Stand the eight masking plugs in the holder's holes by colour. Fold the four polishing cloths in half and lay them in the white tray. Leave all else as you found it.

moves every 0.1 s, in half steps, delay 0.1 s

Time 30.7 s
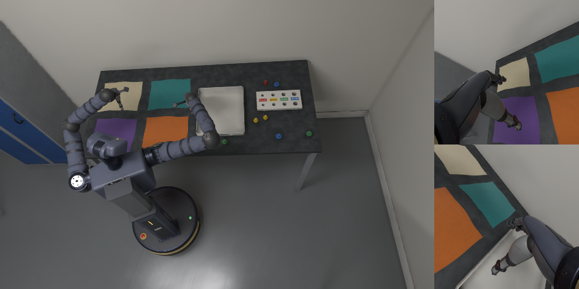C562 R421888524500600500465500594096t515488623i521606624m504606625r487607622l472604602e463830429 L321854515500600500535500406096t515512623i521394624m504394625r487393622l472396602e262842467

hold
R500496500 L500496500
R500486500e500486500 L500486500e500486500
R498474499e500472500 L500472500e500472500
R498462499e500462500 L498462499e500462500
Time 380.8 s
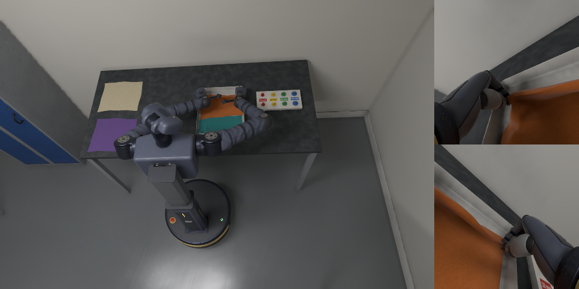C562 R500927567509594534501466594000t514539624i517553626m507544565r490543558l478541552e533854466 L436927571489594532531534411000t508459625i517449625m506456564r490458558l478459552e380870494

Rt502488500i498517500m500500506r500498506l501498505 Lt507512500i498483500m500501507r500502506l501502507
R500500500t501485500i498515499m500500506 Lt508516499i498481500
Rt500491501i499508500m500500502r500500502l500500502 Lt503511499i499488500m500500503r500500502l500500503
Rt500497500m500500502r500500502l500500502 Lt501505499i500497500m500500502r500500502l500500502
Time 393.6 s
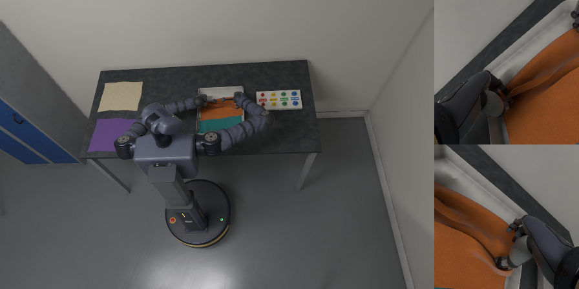C562 R496930553500600501501499600045t515506625i516587625m506544574r490541566l478539559e534848466 L440930552500600501498501400000t516462621i517445622m506457569r490460561l479460555e364872498

Lt500504502i499496502m500500497l500500498
Lm500499498r500499499l500499499
Lt500502501i499497501m500500501r500499501l500500501
Li499498501m500500503r500499502l500500502
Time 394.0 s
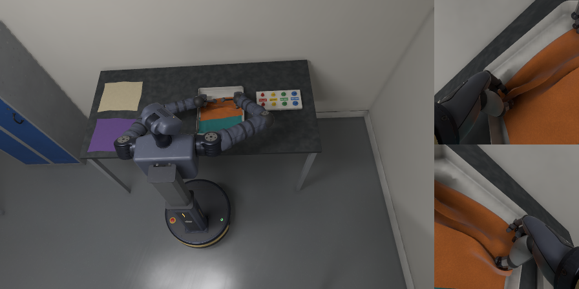C562 R496930553500600501501499600044t515506625i515587625m506544574r490541566l478539559e534848466 L440930552500600501498501400002t516466623i516442624m507456566r490459559l479460553e364872498

Lt499502500i499498501m500500504r500500503l500501503
Rt500501499 Lr500500503
Lt500502501i500498501m500500503l501500502
Ri499500500 Lr500500502
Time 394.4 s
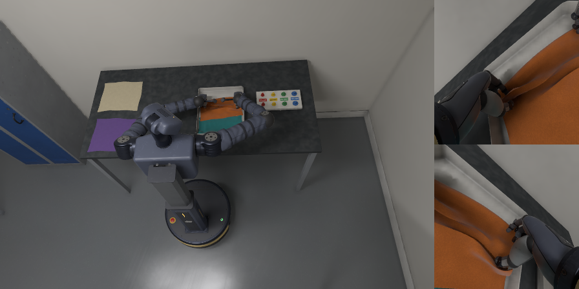C562 R496930553500600501501499600044t515507624i515587625m506544574r490541566l478539559e534848466 L440930552500600501498501400005t515468624i516441624m507456571r490459563l479460557e364872498

Lm500500502l501500501
hold
Lr500500501l500501501
Rt500499501 Lm500500501
Ll500500501
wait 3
Ri501500500
hold
hold
Rt500500499 Lr500500501
hold
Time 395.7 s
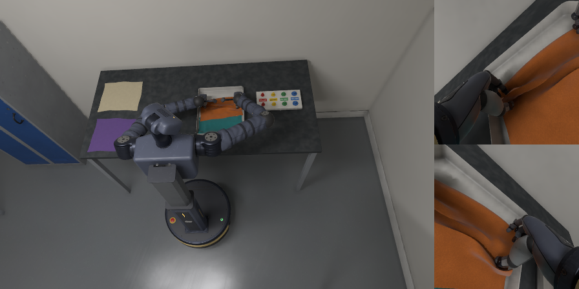C562 R496930553500600501501499600045t515506624i515587625m506544574r490541566l478539559e534848466 L440930552500600501498501400005t515468624i516440625m507456573r490459565l479461559e364872498

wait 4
Rt500500501
hold
hold
hold
Ri500500501
hold
Ri499500500
hold
hold
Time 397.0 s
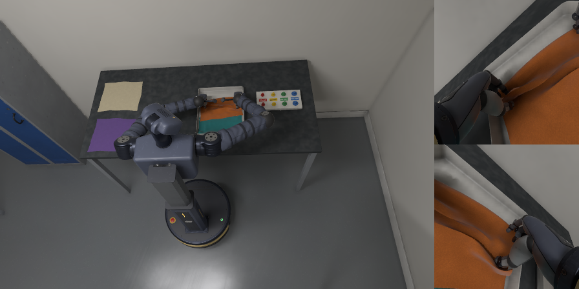C562 R496930553500600501501499600044t515506625i514587626m506544574r490541566l478539559e534848466 L440930552500600501498501400005t515468624i516440625m507456573r490459565l479461559e364872498

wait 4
Rt500500499
Ri501500500
hold
hold
hold
R500498500t500499501i500501500e499492504 L499502502
R500496500 L499498502
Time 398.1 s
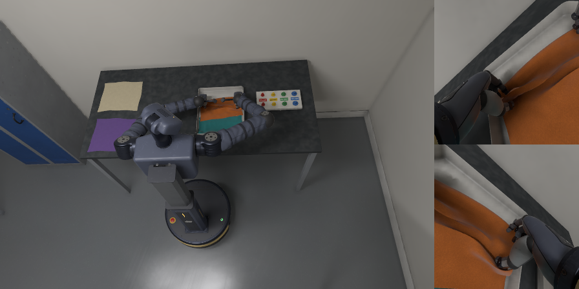C562 R496929553500600501501499600045t515506624i515588625m506544574r490541566l478539559e534847466 L440930552500600501498501400005t515468624i516440625m507456573r490459565l479461559e364872498

R500492503 L499494502
R499492502 L500492500499500502500
R500492500499500502500t500503500i500497500 Lt500507500i499491500m500500502l500500501
Rt500507500i500492500m500500498r500500498l501501499 Lt500509500i499490500
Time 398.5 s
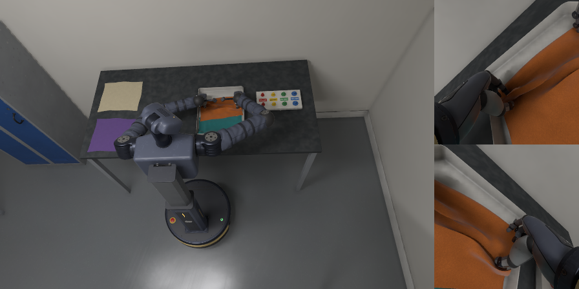C562 R496928553500600500501500600044t515507625i515587625m506544574r490541566l478539559e534846466 L440929552499600500498500400011t515472625i515435625m507456574r490459565l479461559e364871498

Rt500501500i500498500m500499500r500499500l501500500
Rt500498500i500503500m500500501
Rl500500501
Rr500500501
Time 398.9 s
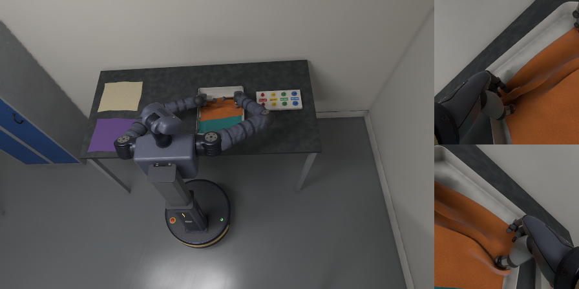C562 R496928553500600500501500600044t515507625i515587626m506544574r490540565l479539559e534846466 L440929552500600500498500400019t515477624i515429625m507456575r490459565l479461560e364871498

hold
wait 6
R498500496t500502500i500496500 L498500499503500500500
R499500492t500510500i500488500 L498500499506500499500
R499500489 L500502497508500499500e496498502
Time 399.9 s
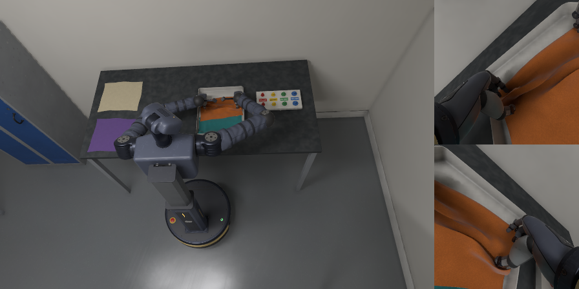C562 R496928552500600500501500600040t515509625i515583626m506544575r490540566l479539560e535846465 L440929552500600502498502400019t515477624i515429625m507456575r490459565l479461560e363871498

R500500487t500509500i500495500
R500500490501500498500t500502500i500498500 L500500500503500500500
R499500494t500502500 L499502502
R500502497t500500499i500496499 L498504499
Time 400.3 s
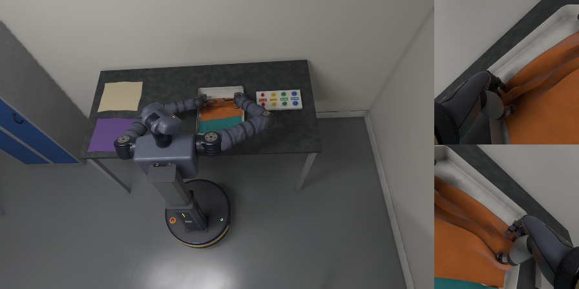C562 R496928550500600501501499600029t515517625i515576626m506544575r490540566l479539560e536846464 L440929552500600505498505400019t515477624i515429625m507456575r490459565l479461560e363871499

R501504498t500507499i500490499m500500498r500501498l500500498 L498504499
R500506500t501510498i501488498m500500497r500500497 L500504500
R500508500t501508499m500500497l501500497
R500506500t500496501i500507501m500500502r500500502l500500501 L500504500
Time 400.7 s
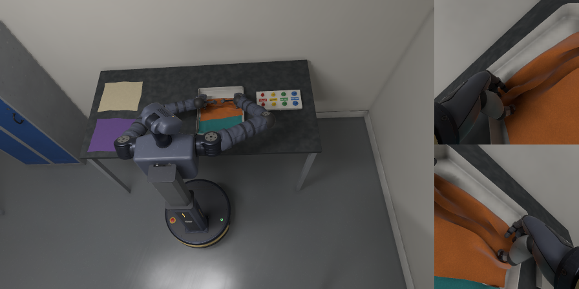C562 R496929550500600501501499600015t516525623i516565624m506544572r490540564l479539558e535847464 L440929552500600505498505400019t515477624i515429625m507456575r490459565l479461560e363871498

R500504500t499493501m500500502r500500502
Ri499509501m500500502l500500502
Rt499496500i499505500 Lt500501500
Rt500497500i499505500
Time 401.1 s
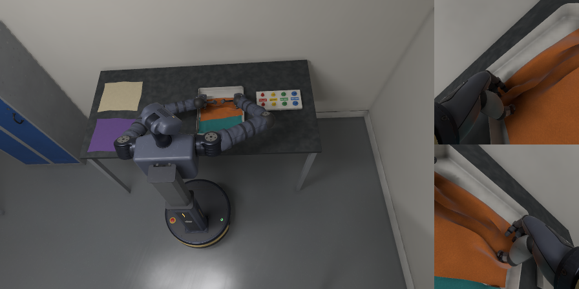C562 R496930550500600501501499600026t515519624i515575625m506544574r490540566l479539559e535847464 L440929552500600505498505400019t515477624i515429625m507456575r490459565l479461560e363871498

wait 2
Rt500497501
Ri500503501
Rt500503501i500498501 Lt500497500i500503500
Rt500510500i500489500 Lt500496500i500504500
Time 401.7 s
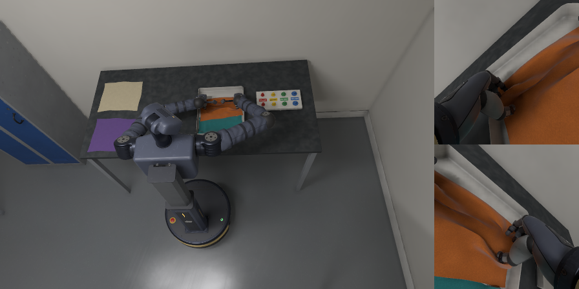C562 R496930550500600501501499600026t515518625i515576626m506544574r490540566l479539559e535847464 L440929552500600505498505400018t515477624i515430625m507456575r490459565l479461560e363871498

R500504500t501510498i501491498m500500499 Li500504500
Rt501520495i502482495m500500497r500500497l500500498 Lt500496500i500504500
Rt502524492i503478493l501500497 L499504502t500496500
Rt501519494i502483495m500500497 Lt501493499i501507499m500500499l500500499
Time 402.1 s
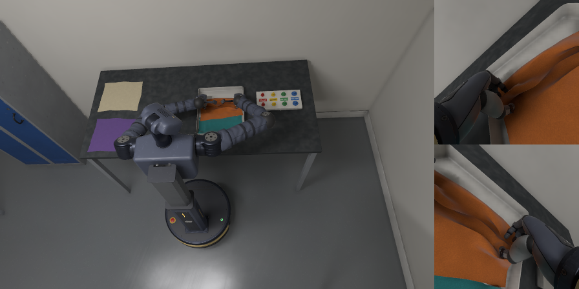C562 R496930550500600501501499600000t516540620i517555621m506544571r491540563l479539557e535847464 L440929552500600505498505400012t515473624i515435625m507456575r490459565l479461560e363871498

Rt501511497m500500497r500500497l501501497 Lt502484496i502515496m500500497r500500497l500500497
Ri501493498m500500497 Lt502479493i503520493l501500497
Rt501506499i501494499m500500497r500500497l500500498 Lt501486495i502513495m500500497
Rt500503500i500497500m500500497r499500497l500500498 Lt500496499i500504499m500500497r500500497l501499498
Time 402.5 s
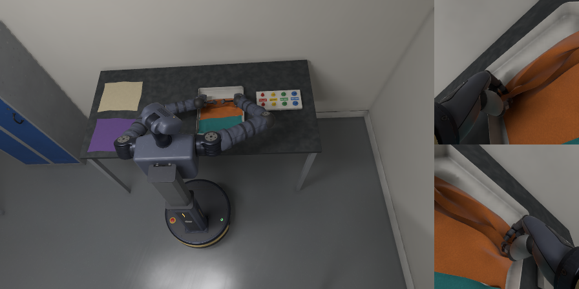C562 R496930550500600500501500600000t516541621i517555622m507544568r491540560l479540555e535847464 L440930552500600505498505400000t516461621i517447622m507456572r490459563l479461557e363872498

Rt500500501i500499501m500500497l500500498 Lt500500501i500500501m500500497l500500498
Rt500499501i500501501m500500497r500501498l500501498 Lt500501501i500499501m500500497r500500497l500500498
Rt500498501i500502501m500501498 Lt500502501i500498501m500500497r500500497l500500498
Rt500498501m500501500r500502500l500501500 Lm500500497r499499498
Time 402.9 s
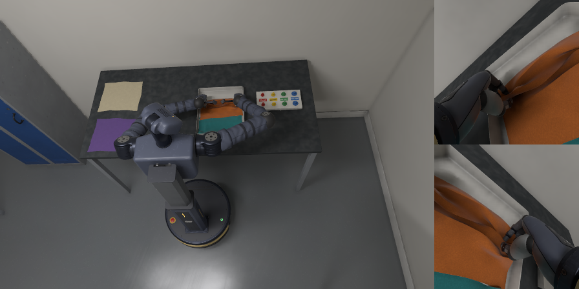C562 R496930550500600501501499600000t516539622i517556623m507544564r490541558l479541552e535847464 L440930552500600505498505400000t516462622i517445624m507456567r491459559l479460554e363872498

Rt500497501i499503501m500500502r499501502l500500502 Lt499503501i499497501m500500499r499499500l500499500
Ri499503501m500499504r499500503l500499503 Lm500500501r500500502l500500501
Rt500497501i499503501m500499504r500499503 Lt499503501i499497501m499500503r500500503l500500502
Ri499503501m500500504r500499503l501499502 Lt500503501m499500503r500500503l500501503
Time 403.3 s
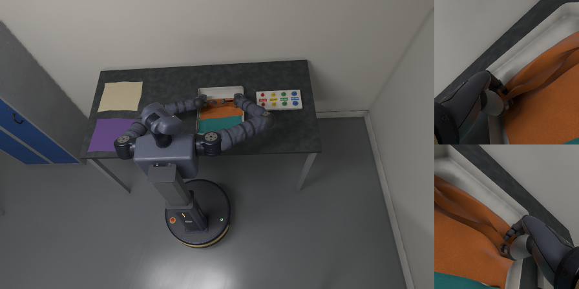C562 R496930550500600501501499600000t516537623i516558624m507543568r490541561l478540555e535847464 L440930552500600505498505400000t515464623i516443624m507456568r490459561l478460555e363871498

Rm500500503l501500502 Lm500500503
Rt500498501m500500503r500500502 Lm500500503r500500502
Rr500500502l500500502 Li500499501l501500501
Lr500501502l501500501
Rt499500500i500499500m499500501 Lt500501501i500501500m500500501
R500502500t500507498i501493498 Lt500494499i501507498
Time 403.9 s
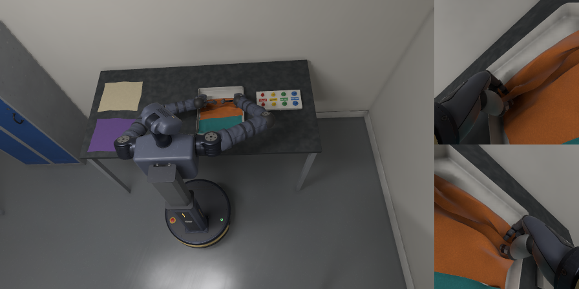C562 R496930550500600501501499600001t515536624i516560625m507543572r490540564l479540558e535847464 L440930552500600505498505400001t515465624i516442625m506456572r490460564l479461558e363871498

Rt501514495i502486495m500500498r500501498l500500498 L500502500t501486495i502515494m500500497r500499498l500499498
R500500500t502520492i503481492m500500497r500500497 Lt502480492i503520491r500500497
R499498502m500500497r500500497l501501498 L500498500497500500500t502482493m500500497r500500497l501500498
Rm500500497r500500497l501501498 Li501516492m500500497r500500497l500499498
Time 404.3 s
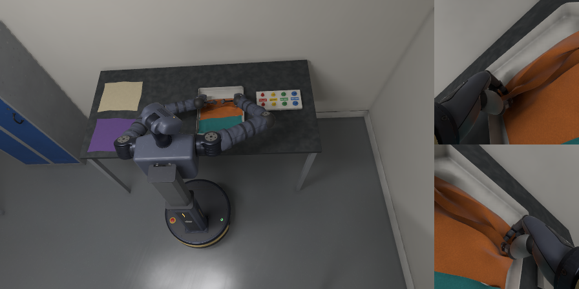C562 R496930550500600500501500600000t515540623i516555623m506544570r490541562l478540556e535847464 L440930552500600505498505400000t517460622i522448624m506456569r490460562l479460556e363871498

Rm500500497l501501498 Li495513494m500500497r500500497l500499498
R500498500m500500497r500501497l500500498 Lt503485494m500500497l500500498
Rt502517493i503484493m500500497l500500498 Li497514493m500500497r500499497l500499498
Rm500500497r500501497l500500498 Lt505485494i497515493m500500497l500499498
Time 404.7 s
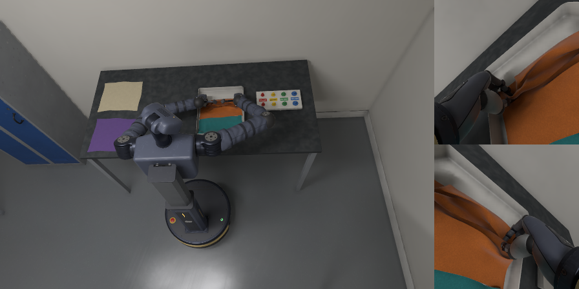C562 R496930550500600501501499600000t515541623i516555623m506544567r490541559l479541554e535847464 L440930552500600504498504400000t512457622i523450624m506456566r490460559l479459554e363871498

Rm500500497l500501498 Ll500499498
Rm500501498r500501498 Lt508484494i502517492m500499498r500499498
Rl500501499 L499500502i503518492l500500499
Rm500501499 Lr499499499
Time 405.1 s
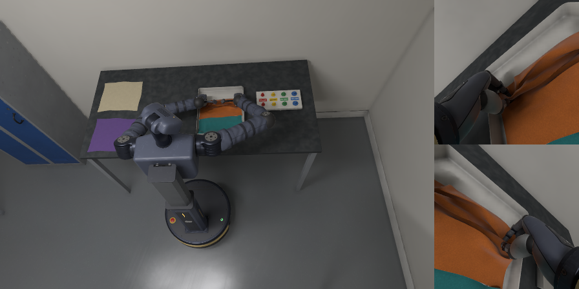C562 R496930550500600501501499600000t515541623i516555623m506545563r490542556l478542551e535847464 L440930552500600504498504400000t508457622i517449624m506455563r490458556l478458551e363871498

R500498500 L500498500r499499499
R500496500 Lt509483493
R500494500r499501500 L498494499497500500500t509482493r500499500
R500490500 L498490499
R502488501502500501500 L499488502
